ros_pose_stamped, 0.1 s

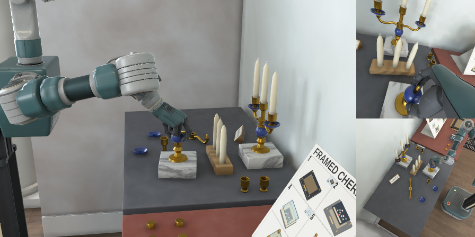R 498 60 133, 12 26 -96, 91 -41 0, 35, tips 15 20 124, 24 70 125, 6 70 125, -10 42 56, -22 42 51. Base. Camera 404 -1237 671, 7 94 -34, 100 -8 -1
pose: {position: {x: 0.4976, y: 0.0600, z: 0.1334}, orientation: {x: -0.832, y: -0.536, z: -0.119, w: 0.078}}
gripper: {position: 0.0350}
thumb: {thumb_x: 0.0149, thumb_y: 0.0203, thumb_z: 0.1240}
index: {index_x: 0.0240, index_y: 0.0704, index_z: 0.1253}
middle: {middle_x: 0.0060, middle_y: 0.0702, middle_z: 0.1249}
ring: {ring_x: -0.0101, ring_y: 0.0425, ring_z: 0.0560}
little: {little_x: -0.0219, little_y: 0.0419, little_z: 0.0509}
base: {forward: 0.0000, left: 0.0000, turn_left: 0.000}

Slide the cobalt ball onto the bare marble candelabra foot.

pose: {position: {x: 0.4972, y: 0.0595, z: 0.1261}, orientation: {x: -0.832, y: -0.536, z: -0.119, w: 0.078}}
gripper: {position: 0.0205}
thumb: {thumb_x: 0.0161, thumb_y: 0.0349, thumb_z: 0.1211}
index: {index_x: 0.0229, index_y: 0.0625, index_z: 0.1235}
middle: {middle_x: 0.0060, middle_y: 0.0641, middle_z: 0.1230}
ring: {ring_x: -0.0106, ring_y: 0.0420, ring_z: 0.0565}
little: {little_x: -0.0214, little_y: 0.0416, little_z: 0.0514}
